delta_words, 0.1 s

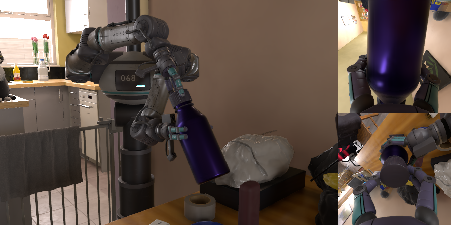R 23 79 683, 37 84 -39, -6 44 90, 35, tips 0 -24 96, 8 23 97, -8 22 97. L 56 145 647, 65 -17 -74, 75 -1 66, 62, tips 0 37 96, 8 -37 97, -8 -36 97. Camera 1174, 0 16 99, 100 0 0

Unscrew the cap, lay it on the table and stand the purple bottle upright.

R left 1 up 1 near 1 tipnear 7 ccw 17 tipleft 8 close 15t500529487i500475491m500475491 L up 1 tipaway 0 close 15t500468494i500529496m500528496
